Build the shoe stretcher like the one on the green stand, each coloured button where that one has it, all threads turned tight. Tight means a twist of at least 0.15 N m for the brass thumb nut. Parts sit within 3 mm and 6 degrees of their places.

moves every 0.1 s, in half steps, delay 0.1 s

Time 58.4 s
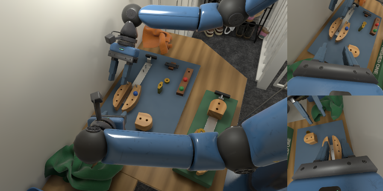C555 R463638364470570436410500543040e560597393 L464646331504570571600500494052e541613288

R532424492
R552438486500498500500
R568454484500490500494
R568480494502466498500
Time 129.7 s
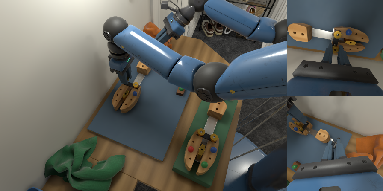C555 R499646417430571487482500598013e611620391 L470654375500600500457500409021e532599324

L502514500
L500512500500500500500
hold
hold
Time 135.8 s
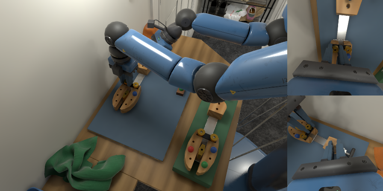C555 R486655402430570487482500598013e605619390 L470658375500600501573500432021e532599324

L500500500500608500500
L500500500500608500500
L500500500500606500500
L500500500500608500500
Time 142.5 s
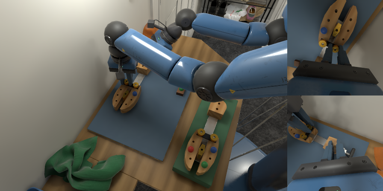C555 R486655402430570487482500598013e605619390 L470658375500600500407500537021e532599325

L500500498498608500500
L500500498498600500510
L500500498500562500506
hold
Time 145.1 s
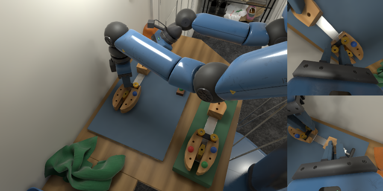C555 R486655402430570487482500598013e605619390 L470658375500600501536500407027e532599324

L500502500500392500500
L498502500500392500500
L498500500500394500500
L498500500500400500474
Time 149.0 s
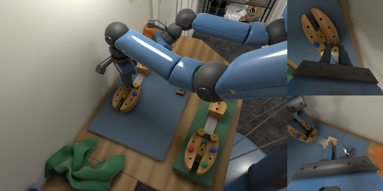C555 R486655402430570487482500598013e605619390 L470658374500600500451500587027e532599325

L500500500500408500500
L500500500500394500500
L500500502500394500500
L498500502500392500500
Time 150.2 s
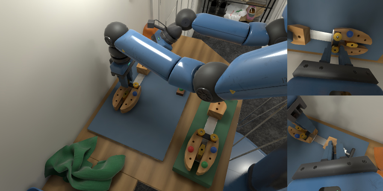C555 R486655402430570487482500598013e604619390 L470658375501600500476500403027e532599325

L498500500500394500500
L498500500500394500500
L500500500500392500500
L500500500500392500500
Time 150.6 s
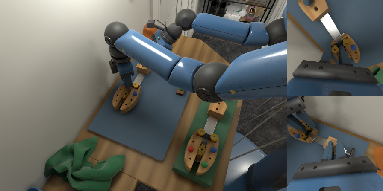C555 R486655402430570487482500598013e605619390 L470658375500600500554500416027e532599324

L500500500500394500500
L498500502500392500500
L500500500500400500474
L500500500500438500500
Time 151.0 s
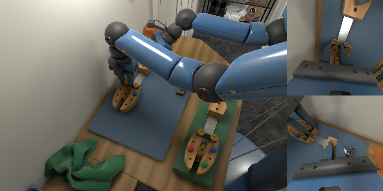C555 R486655402430570487482500598013e605619390 L470658375500600500598500480027e532599324

hold
hold
L498500500500500500500
hold
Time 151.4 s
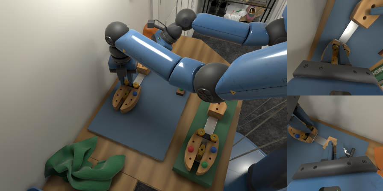C555 R486655402430570487482500598013e605619390 L470658375500600500599500489022e532599324

L500500500500508500500
L500500500500546500500
L500500502500586500500
L500500502500604500500
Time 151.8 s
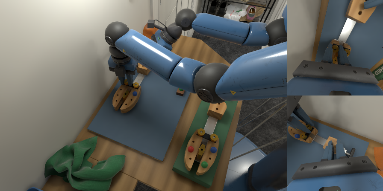C555 R486655402430570487482500598013e605619390 L470658374500600500590501457021e532599324

L500500502500606500500
L500500500500606500500
L500500500500608500500
L500500500500608500500
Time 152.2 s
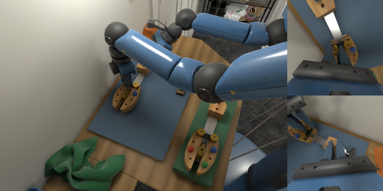C555 R486655402430570487482500598013e605619390 L470658375500600501530501405021e532599324

L500500500500608500500
L500500500500606500500
L500500500500606500500
L500500500500608500500
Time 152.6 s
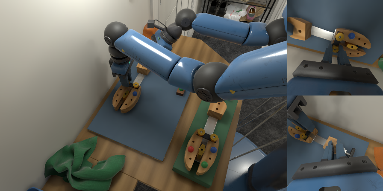C555 R486655402430570487482500598013e605619390 L470658375501600500451501413021e532599325

L500500500500608500500
L500500500500608500500
L500500498500608500500
L500500498500608500500
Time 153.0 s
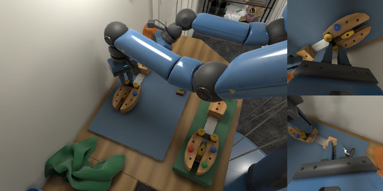C555 R486655402430570487482500598013e605619390 L470658375501600500403501476021e532599325

L500500498500606500500
L500500498500608500500
L500500498500608500500
L498500498500606500500
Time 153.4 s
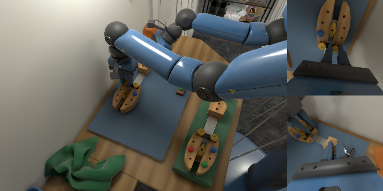C555 R486655402430570487482500598013e605619390 L470658375500600500416500555021e532599325

L498502498500600500510
L498500498500562502506
hold
L498500500500502500500
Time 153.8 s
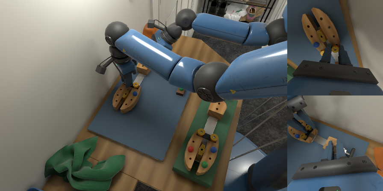C555 R486655402430570487482500598013e604619390 L470658374500600500451500587027e532599324

hold
hold
L500500500500454500500
L500500500500410500500
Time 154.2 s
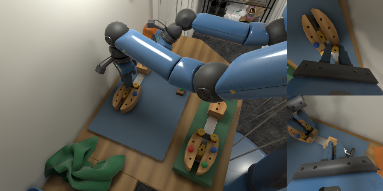C555 R486655402430570487482500598013e604619390 L470658374500600500439500580027e532599325

L500502500500394500500
L500502502500392500500
L500500502500392500500
L498500500500394500500
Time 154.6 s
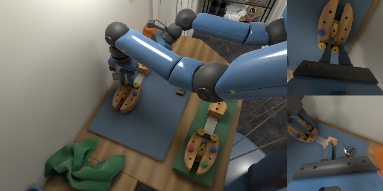C555 R486655402430570487482500598013e605619390 L470658375500600500401500511027e532599325

L498500500500394498500
L500500500500392498500
L500500500500392500500
L500500502500392500500
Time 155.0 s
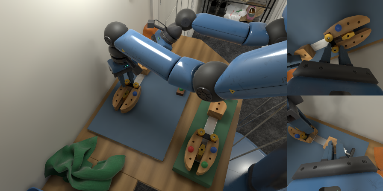C555 R486655402430570487482500598013e605619390 L470658374501600500424500435027e532599325

L498500502500392500500
L498500500500394500500
L500500500500394500500
L500500500500392500500
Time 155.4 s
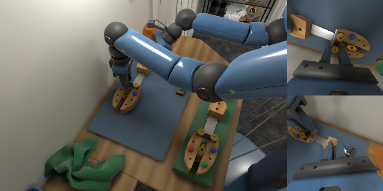C555 R486655402430570487482500598013e605619390 L470658375501600500496500400027e532599324

L500500500500392500500
L498500500500394500500
L498502500500394500500
L500502502500392500500
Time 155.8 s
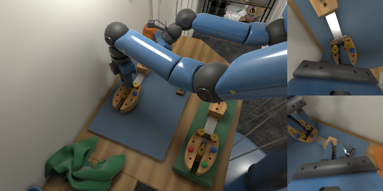C555 R486655402430570487482500598013e605619390 L470658374500600500570500429027e532599324

L500500500500392500500
L500500500500400500474
L498500500500438500500
hold
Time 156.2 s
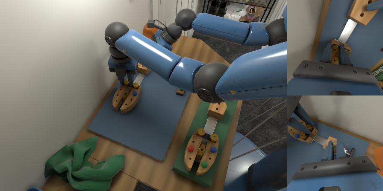C555 R486655402430570487482500598013e604619390 L470658374500600500599500488027e532599324

hold
L500500500500500500500
hold
L500500500500508500500
L500500500500546500500
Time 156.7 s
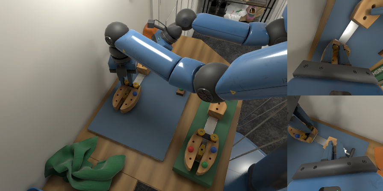C555 R486655402430570487482500598013e605619390 L470658375500600500599500489022e532599324

L500500502500586500500
L500500502500602500500
L500500502500606500500
L500500500500608500500
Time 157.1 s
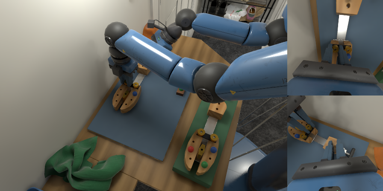C555 R486655402430570487482500598013e605619390 L470658375500600500573500432021e532599324

L500500500500608500500
L500502500500608500500
L500502500500608500500
L500502500500606500500
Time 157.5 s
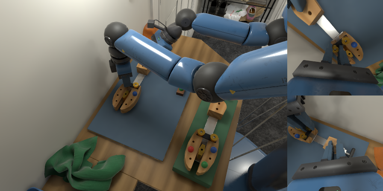C555 R486655402430570487482500598013e604619390 L470658375500600500500500400021e532599325

L500502500500606500500
L500502500500608500500
L500502500500608500500
L500502500500608500500
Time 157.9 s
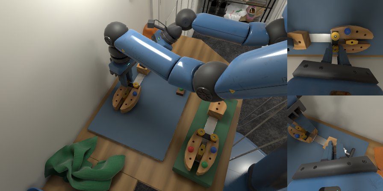C555 R486655402430570487482500598013e605619390 L470658375501600500427500432021e532599325

L500502498500608500500
L500502498500606500500
L500502498500606500500
L500502498500608500500
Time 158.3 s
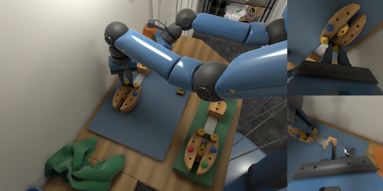C555 R486655402430570487482500598013e605619390 L470658375500600500400500507021e532599325

L500502498498608500500
L500502498498606500500
L498502498500598500510
L498502498500562500506
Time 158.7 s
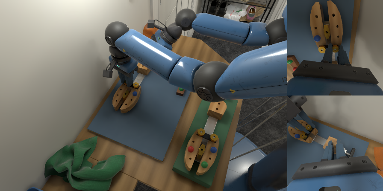C555 R486655402430570487482500598013e604619390 L470658375500600500436500577021e532599325

L498502498500522500500
hold
hold
hold
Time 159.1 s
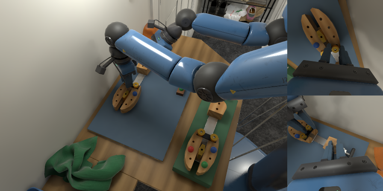C555 R486655402430570487482500598013e605619390 L470659374500600500451500587028e532599324

hold
hold
L500498502500454500500
L500500502500410500500
L500500500500394500500
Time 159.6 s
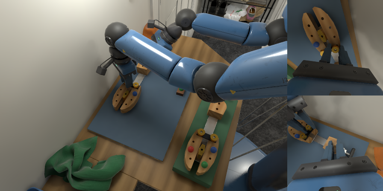C555 R486655402430570487482500598013e604619390 L470658374500600500432500573027e532599325

L498500500500394500500
L498500500500394500500
L500500500500392500500
L500500500500392498500
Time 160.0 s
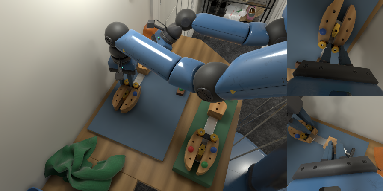C555 R486655402430570487482500598013e605619390 L470658374500600500400500501027e532599325

L500500502500394498500
L498500502500392500500
L500500500500392500500
L500500500500392500500
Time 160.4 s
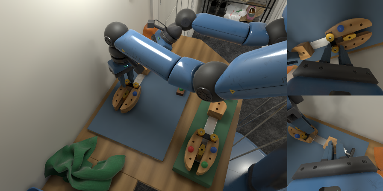C555 R486655402430570487482500598013e605619390 L470658375500600500431500427027e532599325

L500500500500394500500
L498500502500394500500
L498500502500392500500
L500500500500392500500
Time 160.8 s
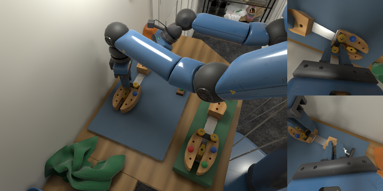C555 R486655402430570487482500598013e604619390 L470658375500600500506500400027e532599325

L500500500500394500500
L498500500500394500500
L498500500502392500500
L500500500502392500500
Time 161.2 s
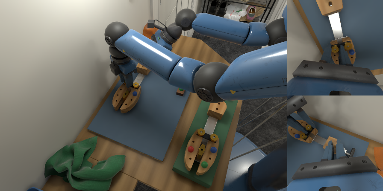C555 R486655402430570487482500598013e605619390 L470658375500600500577500436027e532599324

L500500500500400500474
L500500500500438500500
L500500502500478500500
hold
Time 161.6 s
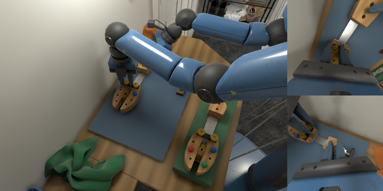C555 R486655402430570487482500598013e604619390 L470658374499600501599501490027e532599324

L498500500
hold
L498502500500508500500
L500502500500546500500
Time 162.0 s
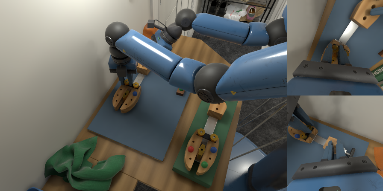C555 R486655402430570487482500598013e604619390 L470658375499600501599501489022e532599324

L500502500500588500500
L500502500500606500500
L500502500498608500500
L500502500498608500500
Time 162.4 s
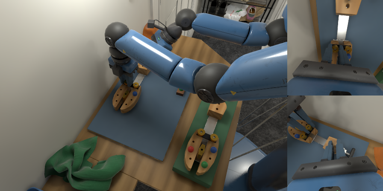C555 R486655402430570487482500598013e605619390 L470658375500600501572501431022e532599324

L500502500500610500500
L500502500500610500500
L500502500500610500500
L500502500500608500500
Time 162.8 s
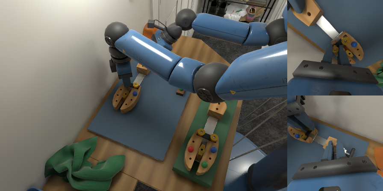C555 R486655402430570487482500598013e605619390 L470658375500600501498501400021e532599324

L500502500500608500500
L500502500500610500500
L500502500500610500500
L500502500500610500500
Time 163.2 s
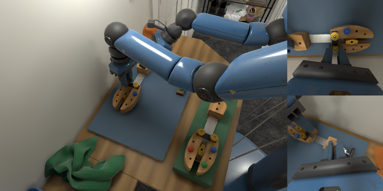C555 R486655402430570487482500598013e605619390 L470658375501600500424501435021e532599325

L500502500500608500500
L500502500500608500500
L500502500500610500500
L500502500500610500500
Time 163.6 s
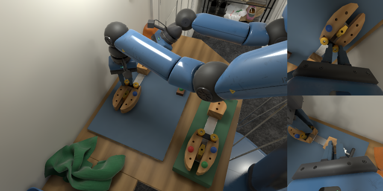C555 R486655402430570487482500598013e605619390 L470658375501600500401501512021e532599325

L500502500500602500500
L500502500500564500500
hold
hold
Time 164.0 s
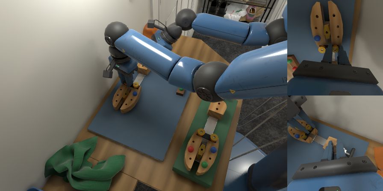C555 R486655402430570487482500598013e605619390 L470658375500600500424500565021e532599325

hold
L500502500500530500500
L500502500500554500500
L500502500500542500500
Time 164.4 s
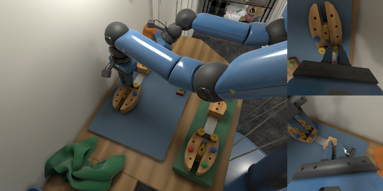C555 R486655402430570487482500598013e605619390 L470658375500600500434500575021e532599325

hold
hold
hold
L500502500498502500510
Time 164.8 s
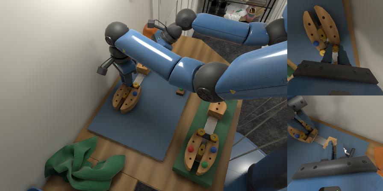C555 R486655402430570487482500598013e605619390 L470658375500600500443500582021e532599325

L500502500498502500507
hold
L498500500500500500500
R506496498 L498486500
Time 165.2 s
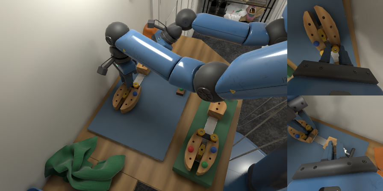C555 R486655402430570487482500598013e605619390 L470659374500600499444501583028e532599325

R512476494 L498466496500502502500
R534470482500498500522 L494460474494508510500
R568488462500496500500 L488470436486516522500
R594504446500494500500 L482480410482524534500
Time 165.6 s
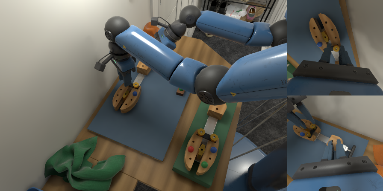C555 R494652398431571486481500598013e612620388 L468652368491599495449500586028e535603321

R602508442500494500500 L480486398480528540500
R600510444500494500500 L478490396480528544500
R596512446500494500500 L476490396482528544500
R584510452500494500500 L476490400484528544500
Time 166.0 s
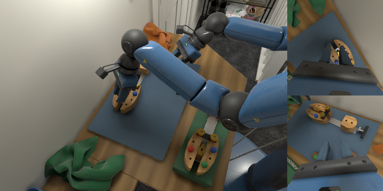C555 R516654385431571484477500597035e635620384 L463649345459590487469500595028e550614307

R568508462500494500500 L478490406488526544500
R544506474 L480490418492524540500
R518504488 L484490436494520532500
L490494458496512520500
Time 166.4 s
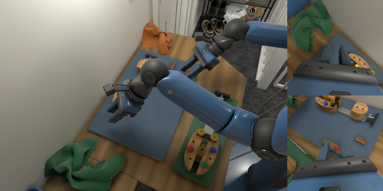C555 R526655379431571482474499597035e646617384 L459647327433573492487499599028e566620294

L496498482498504510500
hold
R500500502
hold
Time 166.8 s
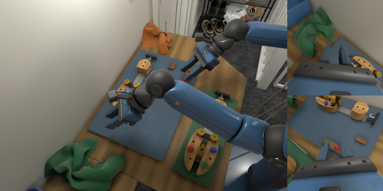C555 R526655379432571482474500597035e646617384 L458646325429570492489500599028e569620292

hold
hold
hold
R500500498 L500500500
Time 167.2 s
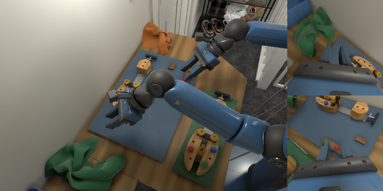C555 R526655379432571482474500597035e646617384 L459646325429570492489500599028e569620292

hold
hold
hold
R500514502
R500526502498500500500
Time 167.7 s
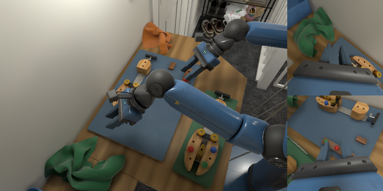C555 R526655379432571482474500597035e646617384 L459646325429570492489500599028e569620292

R500530500
R500526500
R500516500
hold
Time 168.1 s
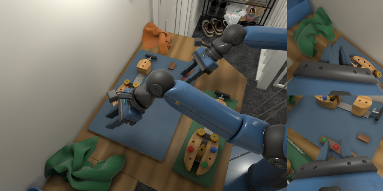C555 R526661379432571481474501597035e646617384 L459646325429570492489500599028e569620292

hold
R500498500500500500477
hold
R500500500
hold
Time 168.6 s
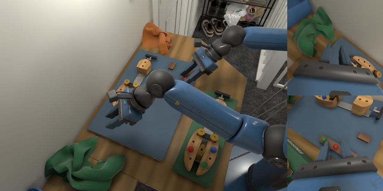C555 R526661379432571481474501597033e646617384 L459646325429570492489500599028e569620292

hold
hold
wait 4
R500500502
hold
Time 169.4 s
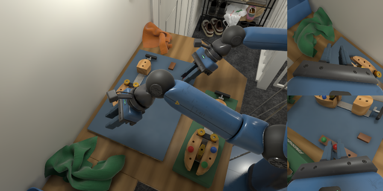C555 R526661380432571481474501597017e646617384 L459646325429570492489500599028e569620292

R498500500
hold
R500500500
R500496500
R498472500
